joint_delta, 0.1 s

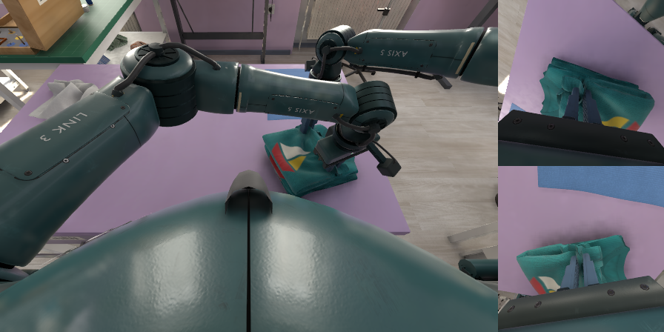R joints 91 33 -106 83 -79 78 26, 495 -161 891, -14 6 -99, 37 -92 -11, 10. L joints 84 -18 -98 73 -102 77 -64, 371 -205 890, 14 -10 -99, -36 92 -14, 9. Torso joints 396. Base. Head 0 57. Camera 98 0 1311, 54 0 -84, 0 -100 0

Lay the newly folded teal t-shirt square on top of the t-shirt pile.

R503500499499499505500514 L501495502492502501497515 B500500500
